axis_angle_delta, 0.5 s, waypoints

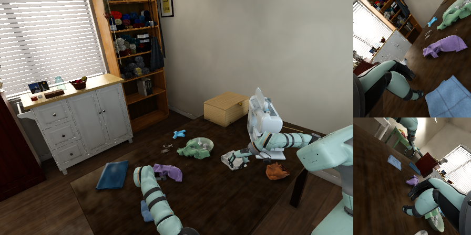R 580 0 153, 14 14 -98, 69 70 20, 23, tips 12 21 104, 18 57 105, 4 57 105. L 768 408 124, 9 -2 -100, -98 17 -9, 35, tips 13 -16 105, 17 -62 105, 3 -64 105. Base. Camera 84 600 845, 77 -44 -47, -54 -84 -8

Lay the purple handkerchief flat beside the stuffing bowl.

right position: 0.0 -0.1 0.0; gripper: 2.3; thumb: 0.0 0.0 0.0; index: 0.0 0.0 0.0
left position: 2.4 -2.8 1.8; rotation: 0.07 -1.00 0.00 2.2; gripper: 3.0; thumb: -0.1 -0.2 0.0; index: 0.0 0.1 0.0; middle: 0.0 0.2 0.0
base: 0.0 0.0 0.0
